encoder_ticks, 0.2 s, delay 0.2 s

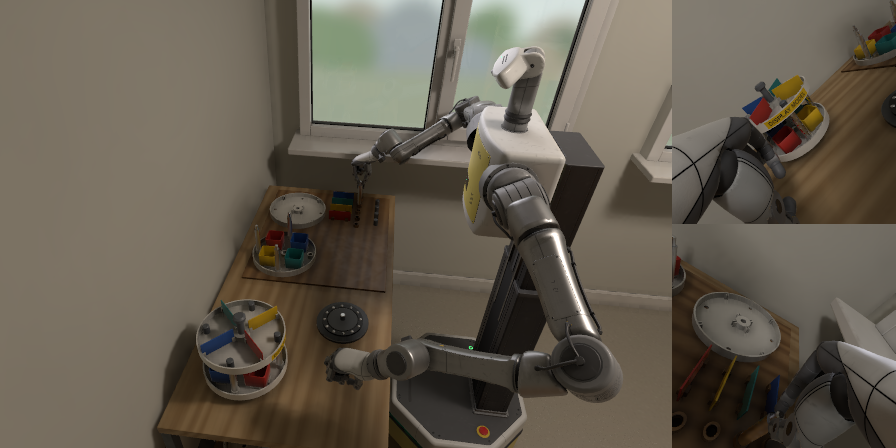R joints -11 75 -24 119 22 -49 68, 471 -509 139, 0 0 -100, 97 -25 0, 0, tips 16 37 134, 18 59 135, 7 47 78, -11 43 70. L joints -27 74 -13 120 26 -19 36, 440 475 151, 20 -5 -98, -94 27 -21, 12, tips 16 -31 122, 18 -72 124, 7 -47 80, -11 -43 71. Torso joints 807. Base. Camera 394 1145 1129, 9 -80 -59, -99 -12 2
1921,2898,1780,3402,2298,1495,2817,0,16,37,134,18,59,135,7,47,78,-11,43,70,1745,2887,1899,3419,2349,1829,2459,12,16,-31,122,18,-72,124,7,-47,80,-11,-43,71,807,0,0,2048

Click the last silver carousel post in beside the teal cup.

1983,2935,1766,3480,2339,1416,2841,0,18,54,128,20,44,130,7,47,74,-11,43,66,1745,2888,1899,3419,2349,1829,2460,12,16,-30,122,18,-72,124,6,-48,80,-11,-43,71,807,0,0,2048
